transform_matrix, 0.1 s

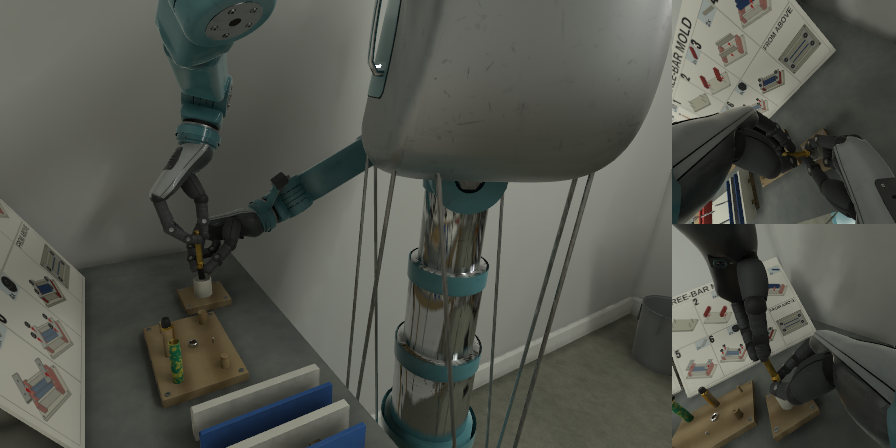R 398 31 861, 5 89 -46, 100 -6 0, 1, tips 15 35 124, 16 57 125, 7 45 63. L 399 36 917, -36 -1 -93, -64 -73 25, 1, tips 15 -39 124, 23 -57 125, 6 -52 124. Base. Camera 136 626 1157, 7 -94 -33, -100 -9 3
right matrix: 0.023 0.998 0.053 0.398 0.455 -0.058 0.889 0.031 0.890 0.004 -0.455 0.861; gripper: 0.001; thumb: 0.015 0.035 0.124; index: 0.016 0.057 0.125; middle: 0.007 0.045 0.063
left matrix: 0.682 -0.638 -0.358 0.399 -0.687 -0.727 -0.012 0.036 -0.253 0.254 -0.934 0.917; gripper: 0.001; thumb: 0.015 -0.039 0.124; index: 0.023 -0.057 0.125; middle: 0.006 -0.052 0.124
base: 0.000 0.000 0.000

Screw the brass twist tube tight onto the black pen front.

right matrix: 0.023 0.998 0.053 0.399 0.455 -0.057 0.889 0.030 0.890 0.004 -0.455 0.861; gripper: 0.000; thumb: 0.016 0.044 0.121; index: 0.017 0.050 0.123; middle: 0.007 0.045 0.062
left matrix: 0.280 -0.905 -0.321 0.399 -0.928 -0.341 0.151 0.035 -0.246 0.255 -0.935 0.917; gripper: 0.000; thumb: 0.015 -0.047 0.121; index: 0.023 -0.052 0.124; middle: 0.006 -0.051 0.123
